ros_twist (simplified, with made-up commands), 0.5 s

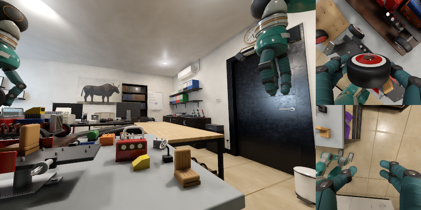R 392 -348 216, 0 0 -100, 35 -94 0, 48, tips 0 -33 145, 12 32 147, -12 32 147. L 498 385 193, -11 10 -99, 76 -64 -14, 75, tips 0 47 145, 12 -46 147, -12 -45 147. Base. Camera 178 -14 154, 99 -16 7, -16 -99 0

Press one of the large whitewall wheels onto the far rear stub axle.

right_twist: {linear: {x: 0.000, y: 0.000, z: 0.000}, angular: {x: 0.00, y: 0.00, z: 0.00}}
right_gripper: {position: 0.048}
right_thumb: {thumb_x: 0.000, thumb_y: 0.000, thumb_z: 0.000}
right_index: {index_x: 0.000, index_y: 0.000, index_z: 0.000}
right_middle: {middle_x: 0.000, middle_y: 0.000, middle_z: 0.000}
left_twist: {linear: {x: 0.100, y: -0.262, z: -0.020}, angular: {x: -0.14, y: -0.10, z: -0.89}}
left_gripper: {position: 0.061}
left_thumb: {thumb_x: 0.000, thumb_y: 0.000, thumb_z: 0.000}
left_index: {index_x: 0.000, index_y: 0.000, index_z: 0.000}
left_middle: {middle_x: 0.000, middle_y: 0.000, middle_z: 0.000}
cmd_vel: {linear: {x: 0.000, y: 0.000}, angular: {z: 0.000}}
